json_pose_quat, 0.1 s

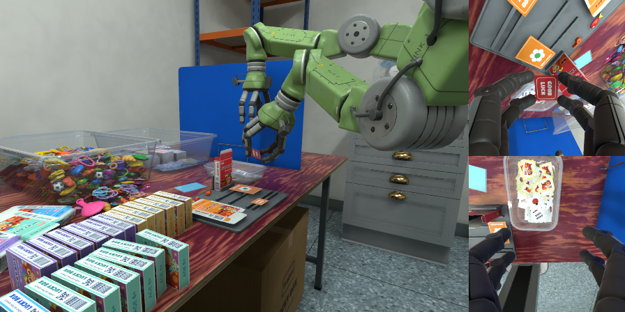R 541 -220 201, 0 0 -100, 1 -100 0, 93, tips 18 -55 147, 18 55 147, -18 55 147, -18 -55 147. L 449 -53 126, 54 -8 -84, 68 63 38, 30, tips 18 22 146, 18 -25 147, -18 -23 146, -18 23 146. Base. Camera 98 622 269, 52 -83 -20, -85 -53 1
{"right": {"position": [0.541, -0.220, 0.201], "rotation": [0.002, 1.000, 0.003, -0.001], "gripper": 0.093, "thumb": [0.018, -0.055, 0.147], "index": [0.018, 0.055, 0.147], "middle": [-0.018, 0.055, 0.147], "ring": [-0.018, -0.055, 0.147]}, "left": {"position": [0.449, -0.053, 0.126], "rotation": [0.273, 0.421, 0.861, 0.086], "gripper": 0.030, "thumb": [0.018, 0.022, 0.146], "index": [0.018, -0.025, 0.147], "middle": [-0.018, -0.023, 0.146], "ring": [-0.018, 0.023, 0.146]}, "base": [0.000, 0.000, 0.000]}

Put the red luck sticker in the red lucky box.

{"right": {"gripper": 0.094}, "left": {"position": [0.473, -0.051, 0.141], "rotation": [0.396, 0.307, 0.863, 0.066], "gripper": 0.027, "thumb": [0.018, 0.020, 0.147], "index": [0.018, -0.023, 0.146], "middle": [-0.018, -0.022, 0.146], "ring": [-0.018, 0.022, 0.146]}}
